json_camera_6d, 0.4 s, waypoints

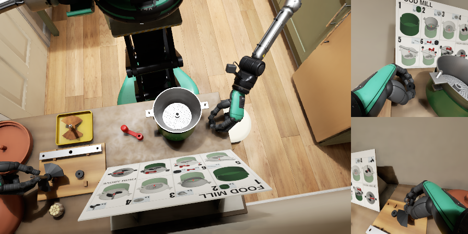R -396 168 660, 73 13 67, 16 92 -36, 4, tips 15 37 124, 24 56 126, 7 56 126, -10 40 61, -21 40 55. L 130 16 817, -67 44 60, -27 -90 35, 17, tips 15 -32 124, 23 -63 125, 5 -64 124, -10 -43 56, -22 -42 51. Base. Camera 800, 0 -36 -93
{"right": {"position": [-0.396, 0.168, 0.660], "rotation": [0.668, -0.372, -0.645, 0.164, 0.919, -0.360], "gripper": 0.004, "thumb": [0.015, 0.037, 0.124], "index": [0.024, 0.056, 0.126], "middle": [0.007, 0.056, 0.126], "ring": [-0.010, 0.040, 0.061], "little": [-0.021, 0.040, 0.055]}, "left": {"position": [0.130, 0.016, 0.817], "rotation": [-0.689, -0.073, -0.721, -0.272, -0.896, 0.351], "gripper": 0.017, "thumb": [0.015, -0.032, 0.124], "index": [0.023, -0.063, 0.125], "middle": [0.005, -0.064, 0.124], "ring": [-0.010, -0.043, 0.056], "little": [-0.022, -0.042, 0.051]}, "base": [0.000, 0.000, 0.000]}

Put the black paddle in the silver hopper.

{"right": {"position": [-0.396, 0.166, 0.655], "rotation": [0.669, -0.365, -0.648, 0.160, 0.921, -0.354], "gripper": 0.000, "thumb": [0.016, 0.044, 0.122], "index": [0.023, 0.052, 0.124], "middle": [0.006, 0.051, 0.124], "ring": [-0.010, 0.041, 0.058], "little": [-0.021, 0.041, 0.052]}, "left": {"position": [0.130, 0.016, 0.817], "rotation": [-0.694, -0.074, -0.716, -0.269, -0.896, 0.353], "gripper": 0.001, "thumb": [0.015, -0.049, 0.118], "index": [0.023, -0.058, 0.124], "middle": [0.006, -0.053, 0.120], "ring": [-0.010, -0.042, 0.056], "little": [-0.022, -0.042, 0.051]}, "base": [0.000, 0.000, 0.000]}
